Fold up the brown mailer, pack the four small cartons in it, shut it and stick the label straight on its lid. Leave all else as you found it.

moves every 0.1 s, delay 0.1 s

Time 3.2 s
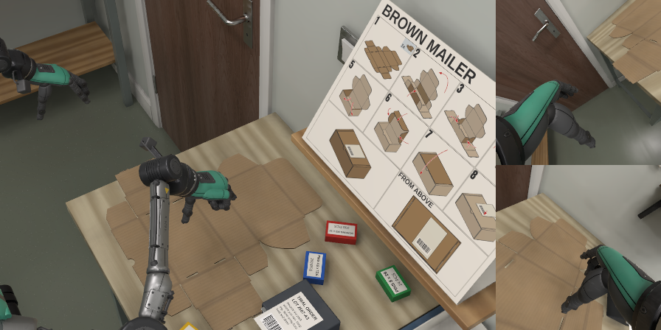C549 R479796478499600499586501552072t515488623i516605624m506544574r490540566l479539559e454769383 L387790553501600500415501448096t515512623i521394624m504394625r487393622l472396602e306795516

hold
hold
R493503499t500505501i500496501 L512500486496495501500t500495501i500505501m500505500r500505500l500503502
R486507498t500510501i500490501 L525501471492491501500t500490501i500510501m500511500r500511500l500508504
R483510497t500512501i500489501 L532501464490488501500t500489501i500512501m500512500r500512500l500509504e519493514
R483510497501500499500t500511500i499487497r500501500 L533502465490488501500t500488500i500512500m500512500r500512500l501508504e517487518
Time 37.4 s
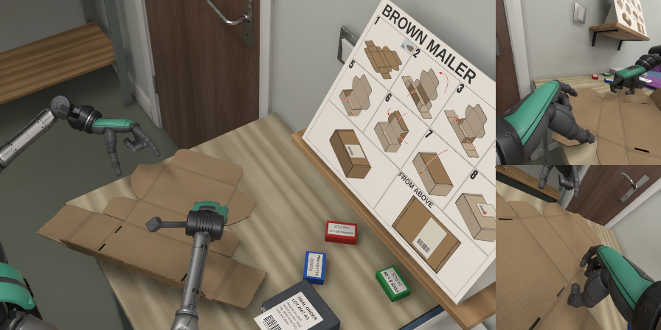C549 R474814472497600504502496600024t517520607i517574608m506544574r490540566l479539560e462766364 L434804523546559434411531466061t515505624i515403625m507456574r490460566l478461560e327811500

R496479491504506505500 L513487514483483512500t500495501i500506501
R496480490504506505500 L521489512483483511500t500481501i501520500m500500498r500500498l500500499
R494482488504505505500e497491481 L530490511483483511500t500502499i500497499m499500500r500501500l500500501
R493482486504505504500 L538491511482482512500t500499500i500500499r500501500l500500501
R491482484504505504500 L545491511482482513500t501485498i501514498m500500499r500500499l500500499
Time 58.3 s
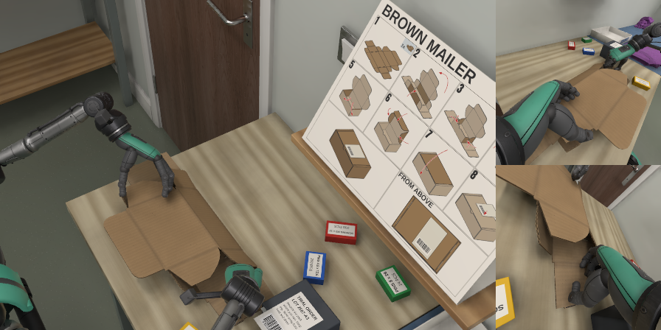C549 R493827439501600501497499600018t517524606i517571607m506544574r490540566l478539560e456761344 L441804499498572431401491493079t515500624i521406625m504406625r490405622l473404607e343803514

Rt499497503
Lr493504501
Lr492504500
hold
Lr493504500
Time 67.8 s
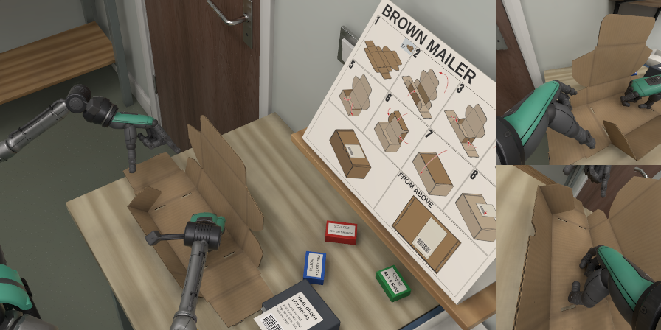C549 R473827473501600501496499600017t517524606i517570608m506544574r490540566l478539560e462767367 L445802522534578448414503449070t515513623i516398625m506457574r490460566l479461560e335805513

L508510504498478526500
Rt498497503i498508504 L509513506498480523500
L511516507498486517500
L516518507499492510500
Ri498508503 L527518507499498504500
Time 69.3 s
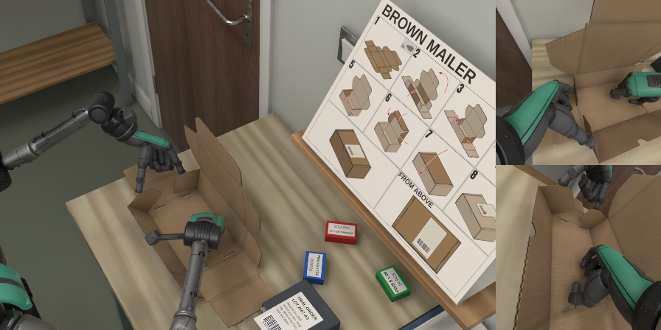C549 R473827473501600501496499600019t516523606i517571607m506544574r490540566l478539560e462767367 L452807506516576437418474448074t515513623i513392622m506457574r490460566l479461560e350804512

L533504488i502502501
Rt499497504 L534509495t501499500i503502501
L530511499
L517508501t500499500
Rt500497503 L502501502
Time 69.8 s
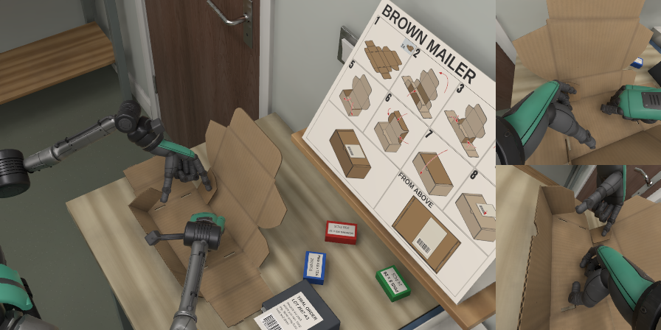C549 R473827473501600501496499600019t516523606i517571607m506544574r490540566l478539560e462767367 L465809502515576437418474449072t516513623i516396624m506457574r490460566l479461560e360802510

Ri499507504 L485491503
L474485506
L470486513i499499499
Ri498507504 L472491522i499499500
L476496529i499500500
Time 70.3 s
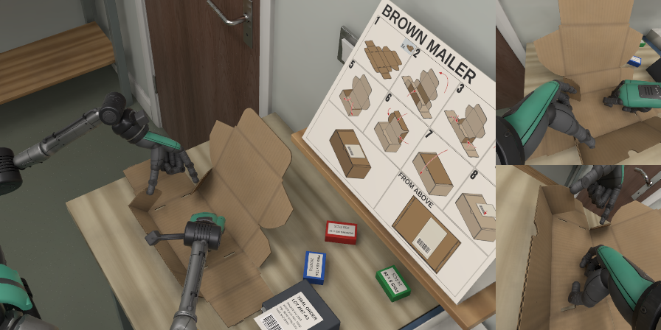C549 R473827473501600501496499600019t517523606i517571608m506544574r490540566l478539560e462767367 L455804505516576437418475448072t515512623i516394623m506457574r490460566l479461560e354803512

Rt500497502 L482499528
L491500517
Rt500497502i498507504
hold
hold
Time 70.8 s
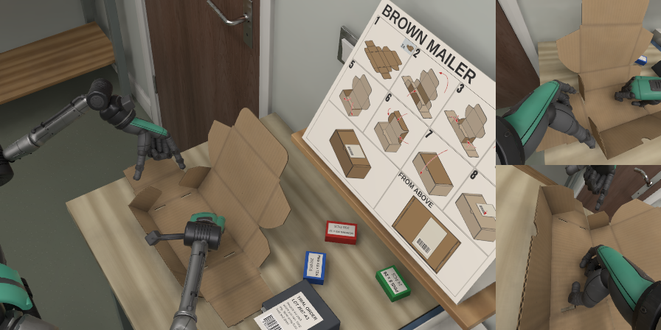C549 R473827473501600501496499600019t517523606i517571607m506544574r490540566l478539560e462767367 L448803514516576437418474448072t515512623i515394624m506457574r490460566l479461560e348802515

hold
hold
L503502501
Rt500498502 L503503502
hold
hold
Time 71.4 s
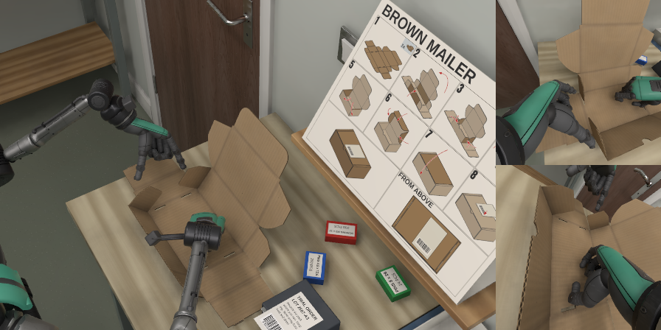C549 R473827473501600501496499600019t517523606i517571607m506544574r490540566l478539560e462767367 L449804514516576437418474448072t515512623i515394624m506457574r490460566l479461560e348802515

hold
Ri498507505 L494495506503507498500t500495502i500506502
Rt500498501 L487490512506514496500t500489502i500513502
L483487516507518495500t500486501i500517498
Rt500499501 L484488515507518495500i500513496
L486490514507518495500t500493496i500510488
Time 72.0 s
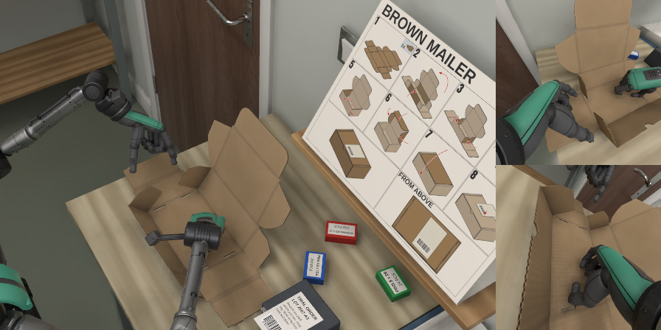C549 R473827473501600502496498600019t517522606i517570608m506544574r490540566l478539560e462767367 L444800518510580441410481460054t515502625i515408625m506457574r490460566l479461560e346800518

L488492513506517495500t500492491i501511484
L491495511506517495500t501488483i501510487
Rt500500501 L493497510506516495500i501510494
L496499509506517495500t501489490i500503499
L497501509507518495500t500494498
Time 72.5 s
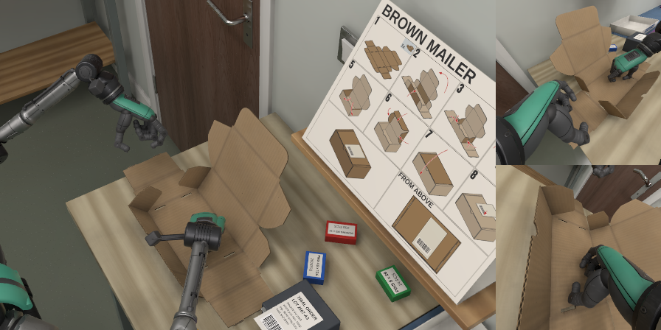C549 R473827473501600502496498600019t517523606i517570608m506544574r490540566l478539560e462767367 L437796524501586449401494488029t516485610i517425608m506457574r490460566l479461560e344796523

Ri498508505 L499502508508519494500t500494499i501506498m500500499r500500499l500500499
Rt500500501 L500503508508520494500t499500500i500503500m500500501r499500500l501500500
L501503509508522494500t500498499m500500501r500500501
L501504510509522493500t500497498i500504499m500500499r500500499
Rt500501500 L502505509509523493500t501487496i502512495m500500497r500500497l500499498
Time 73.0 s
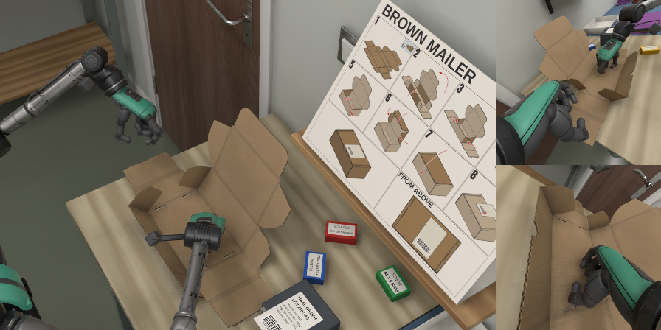C549 R473827473501600502496498600019t517523606i517571608m506544574r490540566l478539560e462767366 L435797528495593462403504522020t516479607i517430607m506457575r490460566l479461559e346792526

L502506509509523493500t500499500i500501500m500500499r500500499l499500500
Rt501501500 L503507508509523493500i499495502m500500501r500500501l500500501
L503508508509522493500t500506502
L503509508508520494500
L503509508508519494500
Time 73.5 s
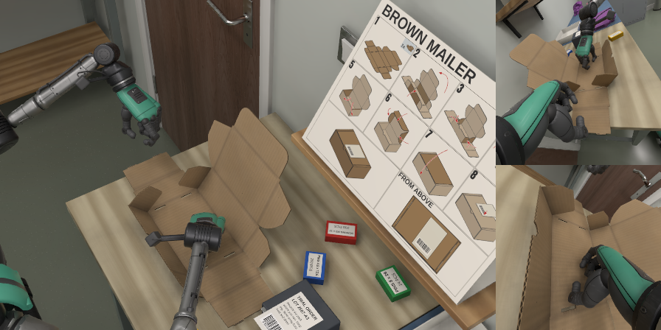C549 R473827473500600502496498600018t517524605i517571607m506544574r490540566l478539560e462768366 L436800533496598482422509562018t516476606i517430608m506457574r490460566l479461560e352788529

L503510507507517494500
L503511506506515495500
Rt501500501 L503512505505513497500
L503513504504510497500
L502515503503506498500
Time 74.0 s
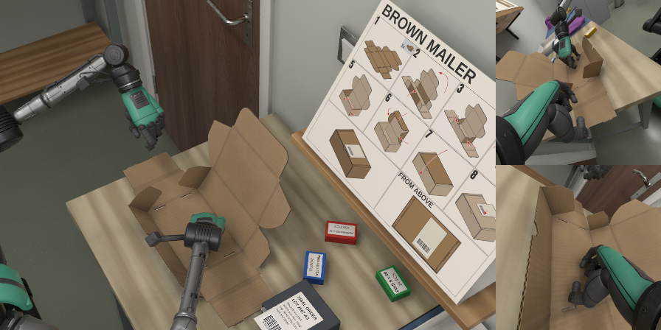C549 R473827473500600502496498600018t517524605i517571607m506544574r490540566l478539560e462768366 L436805536502600494443506582018t517477606i517430608m506457574r490460566l479461560e354786529

Rt501499501 L502518502502503499500
L501528502
L501536501500501500500
Ri498508505 L501528501
hold
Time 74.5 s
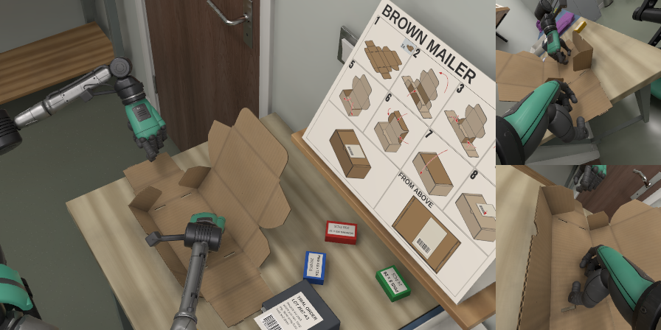C549 R473827473500600502496498600018t517524606i517571607m506544574r490540566l478539560e462768366 L437816537503600496447505584018t517477606i517430608m506457574r490460566l479461560e353789528

hold
hold
Ri498509505
L502503500
L502511497
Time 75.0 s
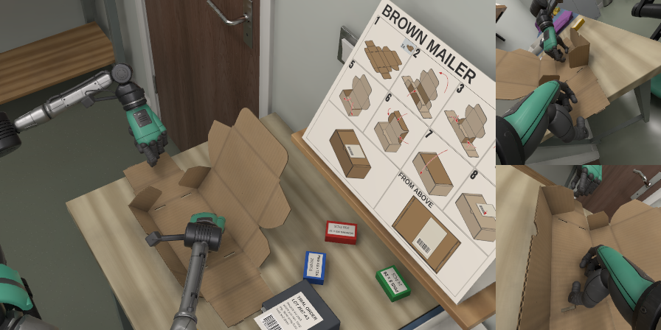C549 R473827473500600502496498600018t517524606i517571607m506544574r490540566l478539560e462768366 L437819537503600496447505585018t517477606i517430608m506457574r490460566l479461560e353790527

L501519494
L501521495
L502516498
Rt501499502 L501510500
L501507501
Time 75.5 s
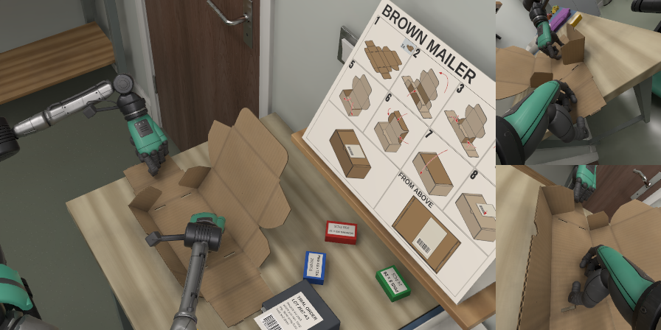C549 R473827473501600502496498600018t517524606i517571607m506544574r490540566l478539560e462768367 L437825535504600496447505585018t517477606i517430607m506457574r490460566l479461560e352792526

Li500499501
hold
Rt501498502 L501506500499500500500t500500502
R500515498 L502503499494500498500
R500516498t501497502 L504501497490500496500
L506501494492500496500
